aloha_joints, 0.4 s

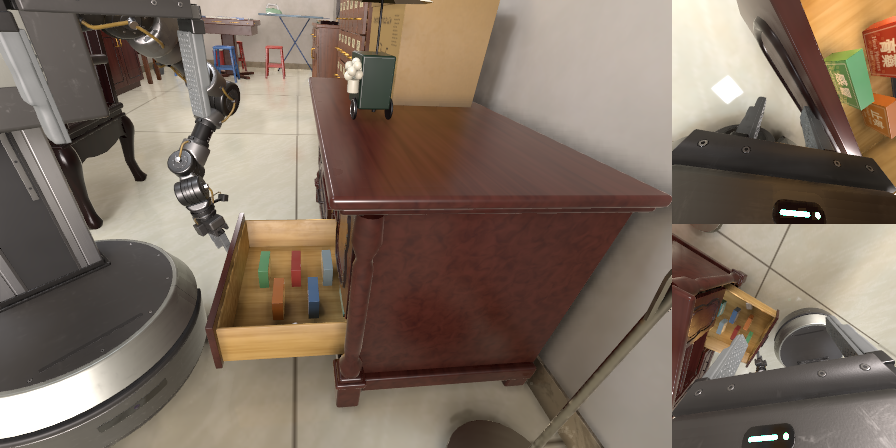R joints 133 -18 -121 76 -55 50 -172, 493 92 642, 0 0 -100, 0 -100 0, 110. L joints -38 49 -56 107 40 -49 128, 46 392 93, 20 20 -96, 98 -2 20, 49. Torso joints 369. Camera 809 -21 720, -51 67 -55, 77 63 5
[-0.665, 0.859, -0.970, 1.871, 0.691, -0.849, 2.241, 0.45, 2.317, -0.306, -2.103, 1.320, -0.959, 0.869, -3.005, 1.00, 0.369]

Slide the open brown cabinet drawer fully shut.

[-0.593, 0.928, -0.901, 1.801, 0.593, -0.823, 2.336, 0.45, 2.317, -0.307, -2.105, 1.319, -0.959, 0.870, -3.006, 1.00, 0.369]
